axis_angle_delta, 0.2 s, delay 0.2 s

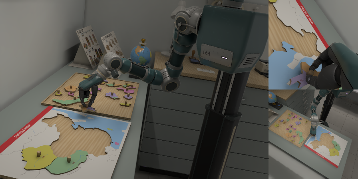R 376 -389 78, -1 1 -100, 95 -30 -1, 1, tips 15 36 125, 16 59 126, 6 44 65, -10 42 58, -22 41 52. Base. Camera 959 545 564, -63 -70 -33, -76 63 14

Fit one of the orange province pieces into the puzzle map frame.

position: 7.7 0.6 -0.1; rotation: -0.01 0.02 -1.00 27.5; gripper: 0.0; thumb: 0.1 0.9 -0.2; index: 0.1 -0.9 -0.3; middle: 0.0 0.0 0.1; ring: 0.0 0.0 0.0; little: 0.0 0.0 0.0
base: 0.0 0.0 0.0
